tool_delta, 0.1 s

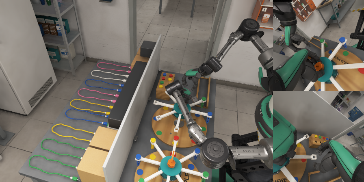R 296 845 935, 2 100 -3, -69 4 72, 32, tips 15 23 125, 24 70 125, 7 70 125, -10 41 63, -21 39 56. L 242 866 809, 0 100 1, -64 0 -77, 23, tips 17 -25 124, 23 -64 125, 3 -63 125, -12 -59 122, -28 -62 109. Base. Camera 1023, 0 68 73, 100 1 0

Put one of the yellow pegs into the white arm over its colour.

R509563502499499490499t500500500i500500500m500500500r500500502l500499502 L500501515500501501485t502461483i498521492m501509497r500499500l500500500 B500500500
